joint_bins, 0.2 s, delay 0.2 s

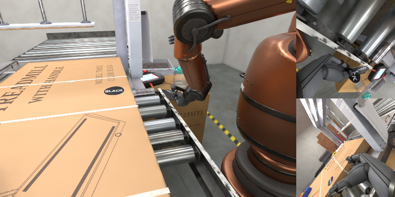R joints 24 55 1 110 -76 -62 105, 517 -101 1037, 9 100 2, 96 -8 -26, 81, tips 13 -10 103, 18 89 104, 3 90 105, -11 90 102. L joints 25 90 12 102 148 41 -51, 467 -1 778, 70 -71 -2, -1 -3 100, 0, tips 14 -37 103, 20 -44 105, 5 -40 103, -8 -36 47. Torso joints 226. Camera 171 733 1161, 47 -75 -46, -85 -53 -1

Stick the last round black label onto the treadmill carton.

128 128 128 128 128 128 128 255 128 128 128 128 128 128 128 128 128 128 128 128 130 99 128 142 123 114 134 0 128 127 128 128 129 128 128 129 128 128 128 128 128
